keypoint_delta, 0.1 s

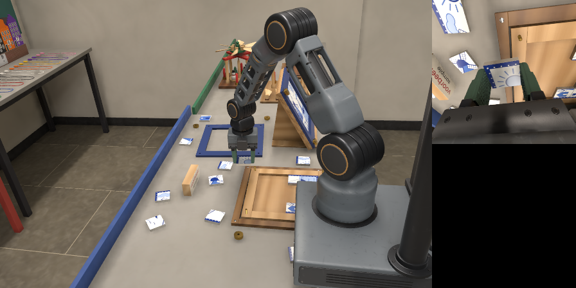R 35 681 1076, -1 100 1, 99 1 -12, 49. Base. Camera 775, -4 50 87, 100 9 0

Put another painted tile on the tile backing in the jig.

R551510487509501504496500499 B500500500
